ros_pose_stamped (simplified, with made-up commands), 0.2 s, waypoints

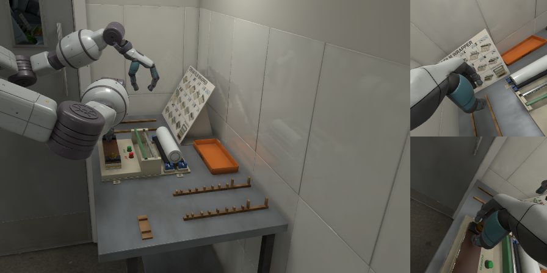R 568 288 881, 0 0 -100, 5 100 0, 40, tips 21 28 153, 33 88 154, 9 88 155. L 732 445 1033, -1 -1 -100, -100 -2 1, 41, tips 21 -27 153, 33 -88 154, 9 -89 154. Base. Camera 523 -1140 1476, 28 88 -39, 96 -28 5
right_pose: {position: {x: 0.5679, y: 0.2883, z: 0.8813}, orientation: {x: -0.023, y: -1.000, z: 0.001, w: 0.002}}
right_gripper: {position: 0.0396}
right_thumb: {thumb_x: 0.0213, thumb_y: 0.0280, thumb_z: 0.1531}
right_index: {index_x: 0.0335, index_y: 0.0880, index_z: 0.1545}
right_middle: {middle_x: 0.0093, middle_y: 0.0880, middle_z: 0.1546}
left_pose: {position: {x: 0.7322, y: 0.4452, z: 1.0332}, orientation: {x: 0.713, y: -0.701, z: 0.000, w: 0.005}}
left_gripper: {position: 0.0406}
left_thumb: {thumb_x: 0.0214, thumb_y: -0.0274, thumb_z: 0.1528}
left_index: {index_x: 0.0334, index_y: -0.0883, index_z: 0.1543}
left_middle: {middle_x: 0.0091, middle_y: -0.0885, middle_z: 0.1542}
base: {forward: 0.0000, left: 0.0000, turn_left: 0.000}

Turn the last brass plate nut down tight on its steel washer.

right_gripper: {position: 0.0300}
right_thumb: {thumb_x: 0.0213, thumb_y: 0.0327, thumb_z: 0.1531}
right_index: {index_x: 0.0335, index_y: 0.0831, index_z: 0.1545}
right_middle: {middle_x: 0.0093, middle_y: 0.0833, middle_z: 0.1546}
left_pose: {position: {x: 0.7322, y: 0.4451, z: 1.0330}, orientation: {x: 0.713, y: -0.701, z: 0.000, w: 0.005}}
left_gripper: {position: 0.0403}
left_thumb: {thumb_x: 0.0215, thumb_y: -0.0272, thumb_z: 0.1528}
left_index: {index_x: 0.0333, index_y: -0.0883, index_z: 0.1542}
left_middle: {middle_x: 0.0090, middle_y: -0.0887, middle_z: 0.1542}
base: {forward: 0.0001, left: 0.0000, turn_left: 0.000}
